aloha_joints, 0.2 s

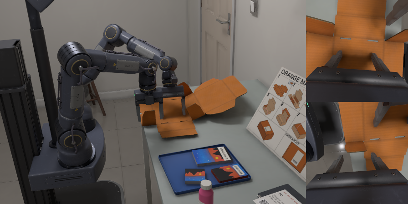R joints -10 12 12 107 -23 71 -57, 382 -152 57, 1 0 -100, 100 -3 1, 80. L joints -14 43 19 81 -9 56 -59, 495 -67 17, -2 -44 -90, -100 4 0, 85. Torso joints 268. Base. Camera 238 -1474 733, 11 90 -42, 99 -15 -6
[-0.240, 0.754, 0.338, 1.415, -0.159, 0.973, -1.031, 0.78, -0.172, 0.205, 0.211, 1.862, -0.393, 1.233, -0.998, 0.73, 0.268, 0.000, 0.000, 0.000]

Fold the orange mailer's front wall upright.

[-0.243, 0.766, 0.326, 1.435, -0.171, 0.944, -1.024, 0.77, -0.208, 0.241, 0.227, 1.851, -0.394, 1.233, -0.941, 0.73, 0.267, 0.000, 0.000, 0.000]
